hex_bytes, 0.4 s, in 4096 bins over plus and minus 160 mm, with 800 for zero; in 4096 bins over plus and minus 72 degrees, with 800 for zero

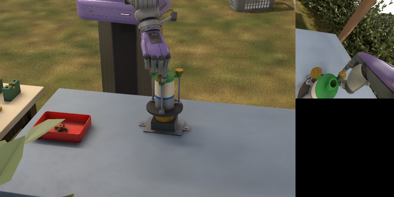R 30 561 1188, 0 100 0, 28 0 -96, 4, tips 16 31 121, 16 66 122, 7 33 70, -8 28 65, -17 31 56. Base. Camera 1561, -1 47 88, 100 2 0

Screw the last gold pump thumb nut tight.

80180680480C8073F9F077FE7DD8008088218028008008008018007EA800800800800800800
